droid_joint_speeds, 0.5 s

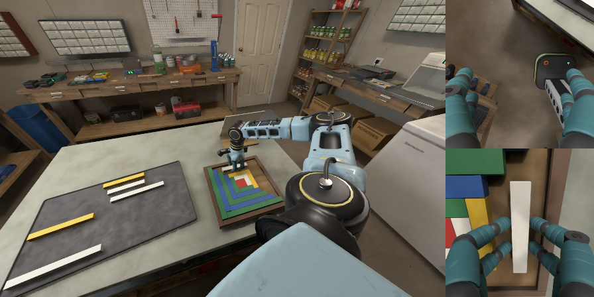R joints 74 85 -96 97 86 -68 43, 402 -470 39, 0 0 -100, 87 -50 0, 22, tips 19 -18 130, 19 20 131, -19 19 131, -19 -19 130. L joints 72 82 -46 107 -84 115 -64, 393 411 303, 0 0 -100, 0 -100 0, 112, tips 19 66 131, 19 -66 131, -19 -66 131, -19 66 131. Torso joints 724. Base. Head -47 42. Camera 109 -61 611, 50 -55 -67, -73 -68 0

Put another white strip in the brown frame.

[0.11, -0.26, -0.05, -0.46, 0.36, -0.37, -0.29, 0.77, 0.000, -0.005, 0.000, 0.000, 0.000, 0.000, 0.000, 0.005, 0.000, 0.000, 0.000, 0.000, -0.01, 0.00, 0.00, 0.00, 0.00, -0.01, 0.00, 0.00, 0.000, 0.000, 0.000, 0.000, 0.000, 0.000, 0.000, 0.000, 0.000, 0.000, 0.000, 0.000, 0.003, 0.000, 0.000, 0.000, 0.00, 0.00]
